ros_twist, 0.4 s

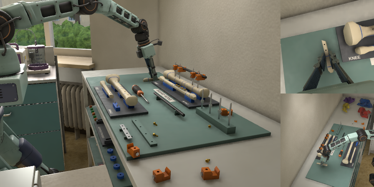R 717 341 37, 31 1 -95, 4 -100 0, 16. Base. Camera 190 -914 357, 32 90 -29, 94 -34 0

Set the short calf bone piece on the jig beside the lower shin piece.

twist: {linear: {x: -0.002, y: 0.001, z: 0.022}, angular: {x: 0.00, y: 0.00, z: 0.00}}
gripper: {position: 0.007}
cmd_vel: {linear: {x: 0.000, y: 0.000}, angular: {z: 0.000}}
